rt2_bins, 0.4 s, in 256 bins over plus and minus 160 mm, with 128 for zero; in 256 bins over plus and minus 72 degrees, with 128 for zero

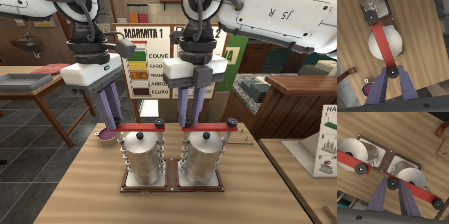R 433 -56 307, 0 0 -100, 30 -95 0, 26. L 432 153 305, 0 1 -100, -98 21 0, 25. Base. Head 0 37. Camera 156 0 546, 80 0 -61, 0 -100 0

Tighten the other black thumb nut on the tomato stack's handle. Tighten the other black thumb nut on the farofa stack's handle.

0 128 129 128 128 128 37 222 129 128 127 128 128 37 220 128 128 128 128 128
